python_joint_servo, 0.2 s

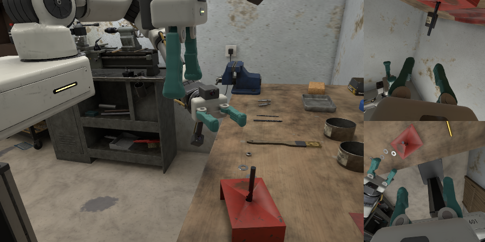R joints -33 20 -2 106 1 53 30, 401 29 1149, 0 0 -100, 0 -100 0, 72. L joints 78 84 45 116 55 44 13, 440 154 1041, 57 -82 0, 82 57 0, 40. Torso joints 811. Camera 492 -268 1223, -29 88 -39, 96 29 -5
right.servo_j([-0.576, 0.353, -0.036, 1.857, 0.017, 0.933, 0.532])
right.gripper.move(0.072)
left.servo_j([1.353, 1.471, 0.779, 2.023, 0.959, 0.770, 0.225])
left.gripper.move(0.040)
torso.move(0.811)

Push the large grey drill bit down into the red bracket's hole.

finish()
